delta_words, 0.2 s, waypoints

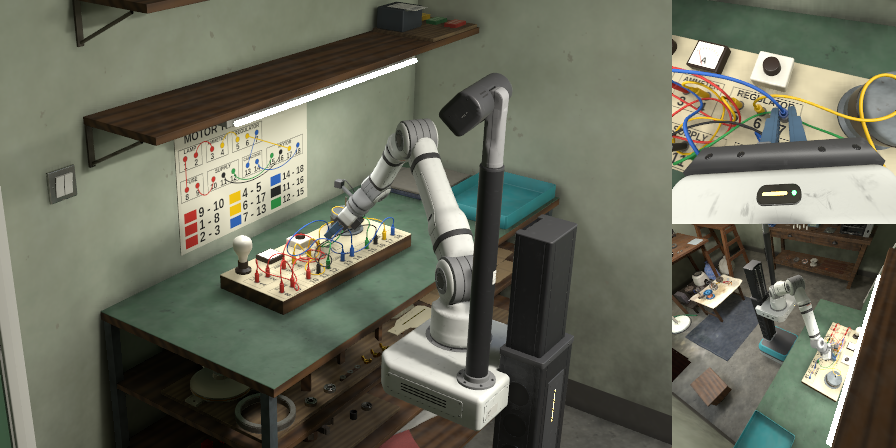R -9 1246 2768, -60 77 23, 34 -1 94, 12. Base. Camera 1337, 0 40 92, 100 -1 0

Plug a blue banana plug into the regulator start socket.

R right 1 down 2 near 2 close 12 B500500500
